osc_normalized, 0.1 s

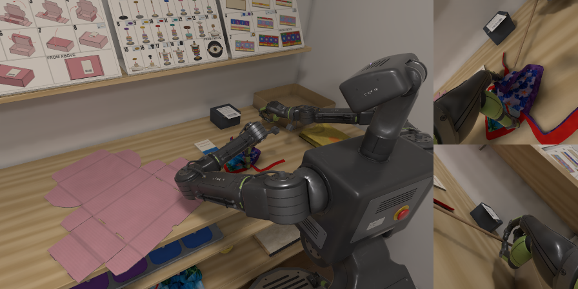R 679 -146 824, 63 19 -75, 60 50 63, 0, tips 19 37 106, 22 52 108, 7 45 63, -10 42 56, -22 42 51. L 496 66 763, 0 -1 -100, -100 -4 0, 96, tips 15 9 123, 20 -107 124, 4 -133 118, -15 -128 112, -34 -116 94. Base. Camera -291 546 1466, 75 -34 -57, -40 -91 2

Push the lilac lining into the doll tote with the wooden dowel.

[0.000, 0.000, 0.000, 0.000, 0.000, 0.000, 1.00, 0.000, 0.000, 0.000, 0.000, 0.000, 0.000, 0.000, 0.000, 0.000, 0.000, 0.000, 0.000, 0.000, 0.000, 0.000, 0.000, 0.000, 0.000, 0.000, 0.000, 0.000, -0.99, 0.000, 0.000, 0.000, 0.000, 0.000, 0.000, 0.000, 0.000, 0.000, 0.000, 0.000, 0.000, 0.000, 0.000, 0.000, 0.000, 0.000, 0.000]
